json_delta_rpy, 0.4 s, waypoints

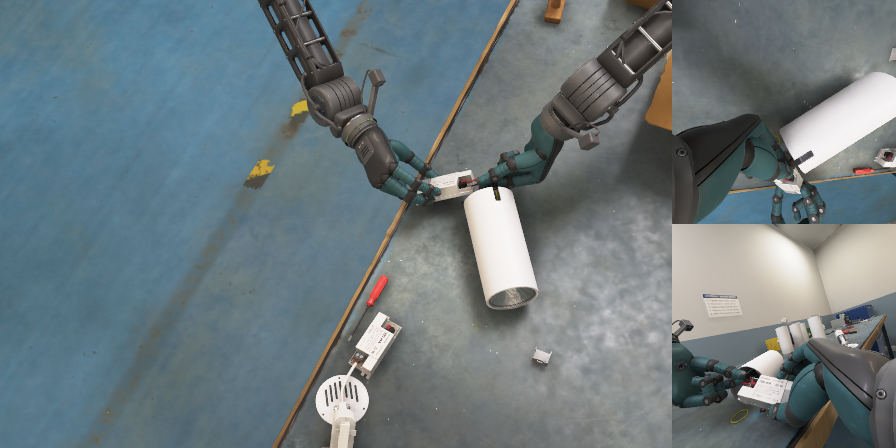R 488 208 37, -5 89 -46, 87 26 41, 34, tips 16 21 124, 25 70 125, 7 70 125, -10 44 56. L 463 293 65, 60 -76 -26, 11 -25 96, 0, tips 15 -42 125, 16 -52 126, 7 -44 68, -10 -41 61. Base. Camera 1242 498 1352, -42 -27 -87, -42 90 -8

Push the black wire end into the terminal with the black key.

{"right": {"position": {"x": 0.0, "y": 0.2, "z": 0.2}, "grip": 0.19, "thumb": {"thumb_x": 4.1, "thumb_y": 38.0, "thumb_z": -14.0}, "index": {"index_x": -2.6, "index_y": -19.9, "index_z": -6.0}, "middle": {"middle_x": -0.9, "middle_y": -17.7, "middle_z": -6.9}}, "left": {"position": {"x": 1.2, "y": -1.9, "z": -1.0}, "thumb": {"thumb_x": 0.0, "thumb_y": -7.1, "thumb_z": -2.5}, "index": {"index_x": 1.1, "index_y": 8.5, "index_z": -3.0}, "middle": {"middle_x": 0.0, "middle_y": 0.0, "middle_z": -0.1}, "ring": {"ring_x": 0.0, "ring_y": 0.5, "ring_z": 0.5}}, "base": {"forward": 0.0, "left": -0.1, "turn_left": 0.0}}
